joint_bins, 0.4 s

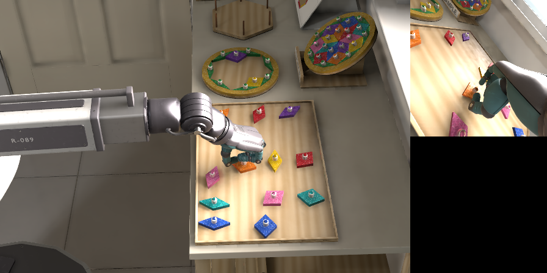R joints -16 89 73 13 -54 -23, 666 227 26, 1 0 -100, 83 56 0, 8, tips 18 29 104, 18 66 105, 6 36 87, -8 31 78, -18 32 70. Torso joints 511. Camera 874 -870 1154, -19 70 -68, 97 22 -4

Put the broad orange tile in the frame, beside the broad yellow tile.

128 123 127 129 133 126 20 128 128 128 128 128 128 128 128 128 128 128 128 128 128 128 128
